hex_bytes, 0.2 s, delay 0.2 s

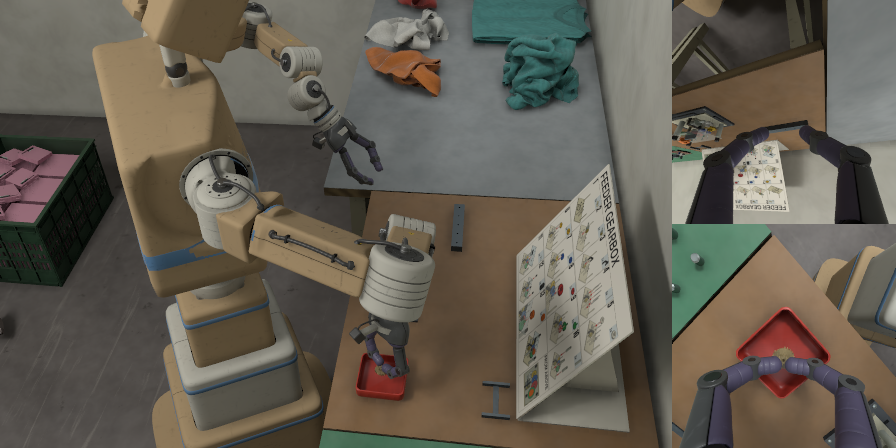R 9 1160 895, -14 98 -10, -57 0 82, 3, tips 0 -11 130, 0 9 131. L 12 1088 1395, 58 76 -28, 43 0 90, 35, tips 0 26 146, 0 -25 147. Base. Camera 1196, -4 66 75, 100 7 0

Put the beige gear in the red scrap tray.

7E67FC869800800800FFF800800800800800800800800800800800800BA1800800800800800800800800800
